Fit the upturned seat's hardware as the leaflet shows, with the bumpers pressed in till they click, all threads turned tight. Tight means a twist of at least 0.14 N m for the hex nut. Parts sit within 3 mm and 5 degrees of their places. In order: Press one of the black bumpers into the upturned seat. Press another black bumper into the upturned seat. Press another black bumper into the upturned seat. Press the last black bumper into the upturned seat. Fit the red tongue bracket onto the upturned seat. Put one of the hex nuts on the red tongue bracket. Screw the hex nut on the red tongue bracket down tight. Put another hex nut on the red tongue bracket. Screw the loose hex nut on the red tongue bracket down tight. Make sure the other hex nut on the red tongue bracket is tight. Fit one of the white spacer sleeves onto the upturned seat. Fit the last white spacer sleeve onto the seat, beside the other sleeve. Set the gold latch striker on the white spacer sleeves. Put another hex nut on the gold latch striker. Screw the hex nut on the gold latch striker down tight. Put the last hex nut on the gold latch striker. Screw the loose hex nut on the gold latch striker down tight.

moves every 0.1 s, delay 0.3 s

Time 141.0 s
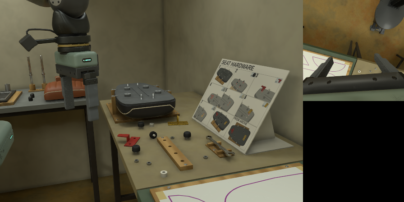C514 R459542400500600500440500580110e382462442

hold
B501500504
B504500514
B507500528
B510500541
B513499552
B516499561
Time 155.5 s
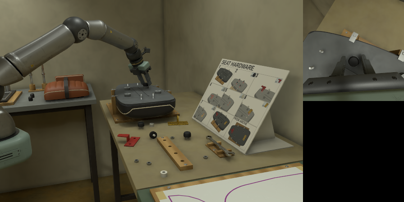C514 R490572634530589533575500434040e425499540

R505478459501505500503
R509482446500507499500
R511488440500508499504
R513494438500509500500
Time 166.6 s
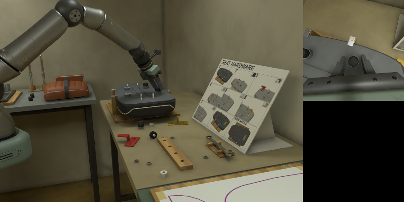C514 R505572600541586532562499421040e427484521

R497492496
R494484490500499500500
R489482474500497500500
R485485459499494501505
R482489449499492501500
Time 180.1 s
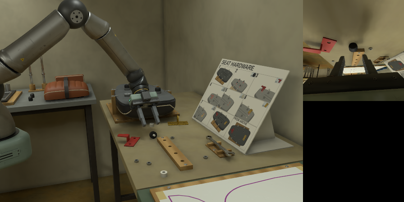C514 R496590517526572436592500538046e433485510

R501509500
R501517499e508512501
R501520498e509513501
R501518497500501500500e508511502
R501513498e505508502
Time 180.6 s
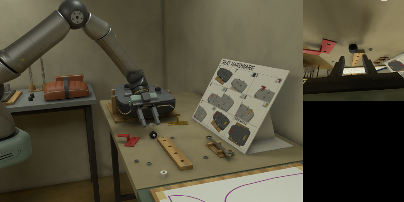C514 R496592518526572436593500538046e433486510

R501507499e503505501
R500503500
hold
hold
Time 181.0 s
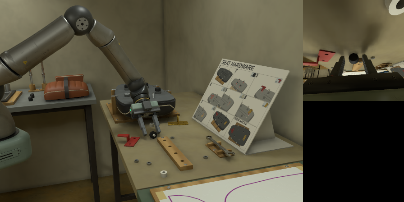C514 R496599517526572435593500537046e437491511

R500499500500500500460
R500499500500500500460
R500500500500500500460
R500500500500500500490
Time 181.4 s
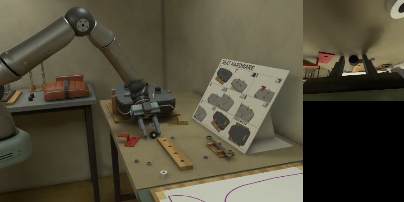C514 R496600517526572435593500537046e437492511

R500500500500500500490
R500500500500500500490
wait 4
R500491501
R498480503502502501500
R493468511509507503500
R489461519516511505500
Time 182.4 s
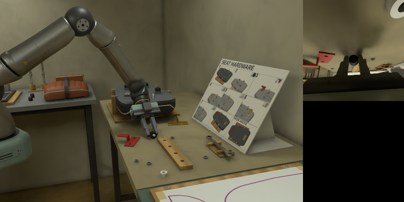C514 R496600517526572435593500537024e437492511

R485462526521515507500
R483467531524517507500
R483471534526518505500e491484475
R483475535526518503500e490485475
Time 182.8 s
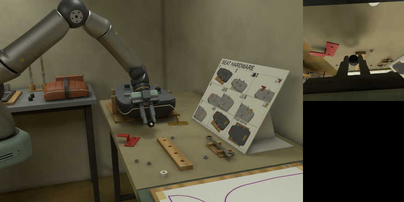C514 R493587522517581444596499528024e432483506

R483479536526518502500
R483481537526518500500
R485482537526518498500
R486483537526518496500
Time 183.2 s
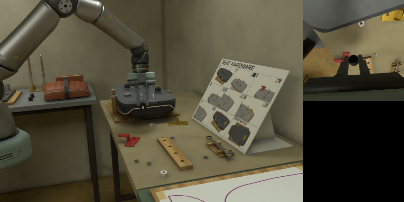C514 R487574536501597476600499502024e427475496

R486484538526518494500
R486485538525518493500
R486487539525518491500
R486488539524517489500
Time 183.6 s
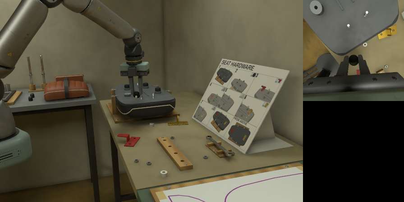C514 R480566553505599514597499474024e419468489

R488492534518514490500
R490497527513511492500
R491498524511510493500
R490498523511509493500
